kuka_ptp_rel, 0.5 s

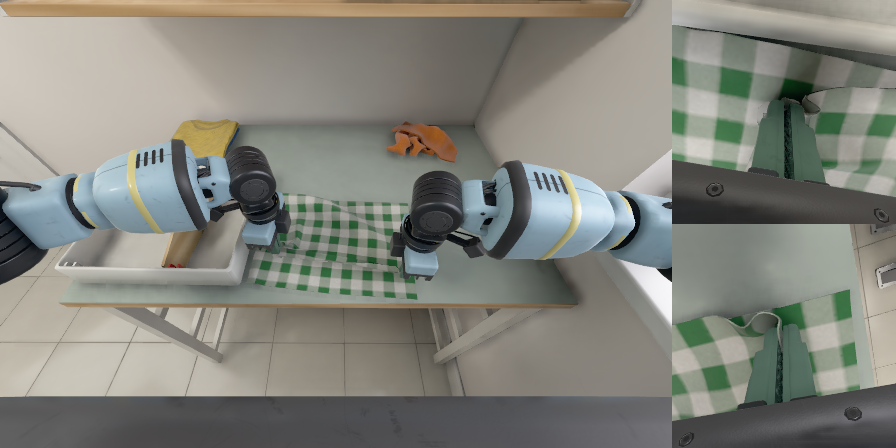R joints 105 38 -93 112 76 -84 -9, 447 -145 798, 0 0 -100, -100 10 0, 2. L joints 106 32 -92 98 78 -83 -29, 506 135 799, 1 0 -100, 99 -11 1, 3. Torso joints 382. Base. Head 0 52. Camera 198 0 1277, 61 0 -79, 0 -100 0

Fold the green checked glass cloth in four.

R: PTP_REL {A1 -0.22, A2 0.02, A3 0.04, A4 -0.04, A5 0.19, A6 0.09, A7 -0.12}
R: GRIP(16.9)
L: PTP_REL {A1 -0.15, A2 0.43, A3 0.03, A4 0.92, A5 -0.19, A6 0.09, A7 0.46}
L: GRIP(7.4)
